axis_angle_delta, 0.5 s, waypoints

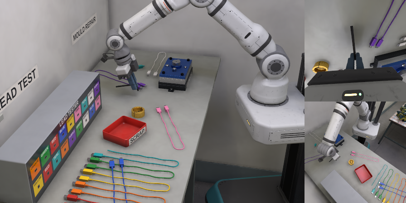R 601 -99 53, -31 -6 -95, -38 -91 18, 5. Camera 700 1520 881, -9 -87 -49, -99 11 -1

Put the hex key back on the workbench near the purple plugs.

position: 1.8 0.4 -2.8; rotation: -0.04 0.32 0.95 3.2; gripper: 0.0
